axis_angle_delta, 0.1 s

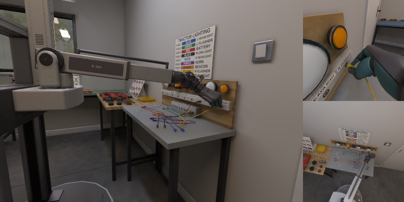R 897 -120 912, 60 21 -77, 33 -94 1, 0, tips 17 41 121, 16 61 122, 7 32 70, -8 28 64, -17 31 56. Base. Camera 334 -853 1074, 23 96 -17, 97 -23 2

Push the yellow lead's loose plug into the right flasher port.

position: 0.6 0.5 0.0; rotation: 0.23 -0.51 0.83 0.2; thumb: 0.3 3.0 -1.7; index: 0.7 -3.2 -1.4; middle: 0.0 0.0 0.0; ring: 0.0 0.0 -0.1; little: 0.1 0.0 0.0
base: 0.0 0.0 0.0
